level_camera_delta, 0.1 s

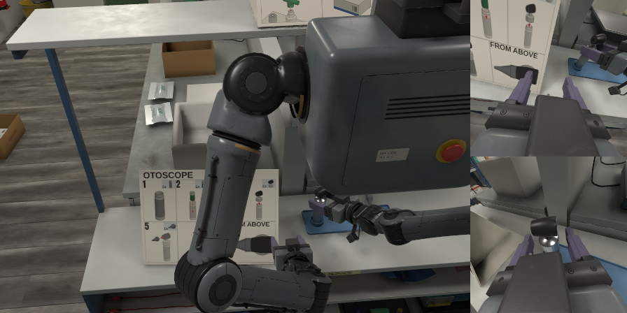R 256 961 958, -56 34 76, 81 0 59, 66. L 124 934 765, -7 44 89, 100 0 8, 63. Base. Camera 1077, -1 63 78, 100 2 0

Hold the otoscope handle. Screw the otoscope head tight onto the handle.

R501485500488497484500 L500500500
